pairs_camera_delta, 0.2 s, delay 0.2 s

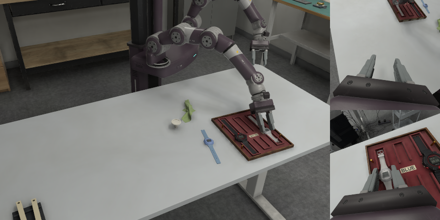R 447 80 1394, 19 97 -16, -96 15 -23, 36. L 516 -258 1746, -6 98 -19, -100 -5 5, 52. Base. Camera 869, 1 -83 -56

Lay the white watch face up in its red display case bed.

R: position x=+0 y=+0 z=+0 grip=+15 | L: position x=+0 y=+0 z=+0 | base forward=+0 left=+0 turn_left=+0.0
